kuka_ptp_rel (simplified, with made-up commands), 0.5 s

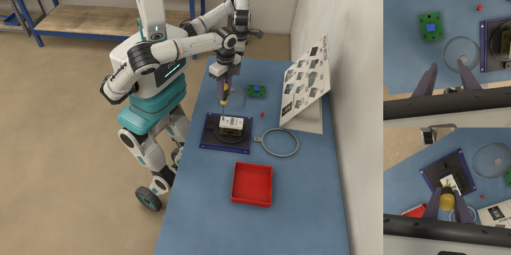R joints 140 3 -114 84 -39 82 76, 395 25 235, 1 0 -100, 18 98 0, 29. L joints 127 67 -99 127 -63 101 -94, 320 270 178, 0 0 -100, 41 -91 0, 50. Torso joints 323. Base. Camera 852 -764 1057, -42 52 -75, 81 59 -5

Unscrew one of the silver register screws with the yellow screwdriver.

R: PTP_REL {A1 -9.05, A2 2.92, A3 11.68, A4 0.10, A5 -11.18, A6 6.49, A7 -55.96}
R: GRIP(0.0)
L: PTP_REL {A1 0.00, A2 -0.05, A3 0.00, A4 0.02, A5 0.00, A6 -0.02, A7 0.05}
